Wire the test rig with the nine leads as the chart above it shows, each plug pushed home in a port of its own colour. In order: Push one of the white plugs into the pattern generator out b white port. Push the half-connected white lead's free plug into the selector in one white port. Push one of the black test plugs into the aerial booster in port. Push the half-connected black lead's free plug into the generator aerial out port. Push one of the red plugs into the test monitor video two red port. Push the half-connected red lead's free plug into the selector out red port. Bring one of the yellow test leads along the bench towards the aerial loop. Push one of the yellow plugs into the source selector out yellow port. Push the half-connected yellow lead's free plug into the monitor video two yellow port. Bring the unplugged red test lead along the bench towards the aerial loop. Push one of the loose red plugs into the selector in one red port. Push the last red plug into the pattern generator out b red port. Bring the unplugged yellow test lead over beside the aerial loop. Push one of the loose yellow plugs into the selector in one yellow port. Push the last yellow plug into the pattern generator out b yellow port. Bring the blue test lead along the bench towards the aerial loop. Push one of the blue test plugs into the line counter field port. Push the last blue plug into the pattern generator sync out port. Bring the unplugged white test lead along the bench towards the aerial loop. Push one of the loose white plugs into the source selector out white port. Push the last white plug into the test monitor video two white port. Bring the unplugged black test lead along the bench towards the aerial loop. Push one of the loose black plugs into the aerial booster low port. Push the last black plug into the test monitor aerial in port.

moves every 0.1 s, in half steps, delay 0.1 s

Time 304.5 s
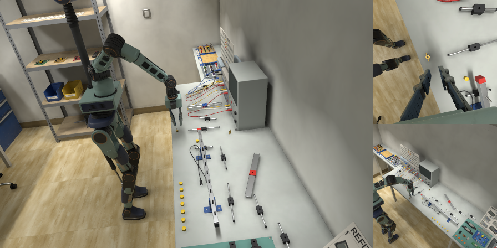C533 R460723598503600504600497503026e399590582

R492516492497486503500
R498508499499494502500
hold
hold
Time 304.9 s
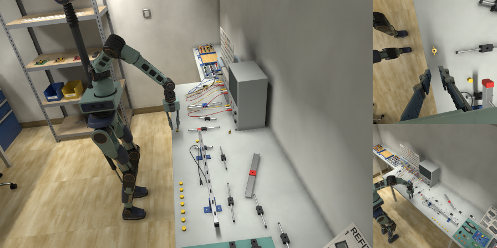C533 R457726596500600500599500515026e399591582

hold
B501498500
B503494500
B505489500
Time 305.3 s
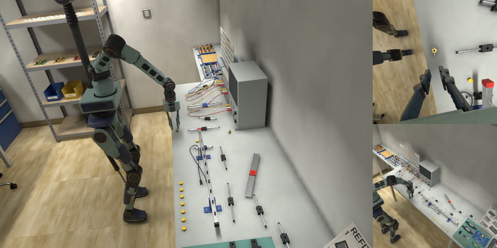C533 R457726595500600500599500515026e400591582

B507483500
B510477501
B512473501
B514469500
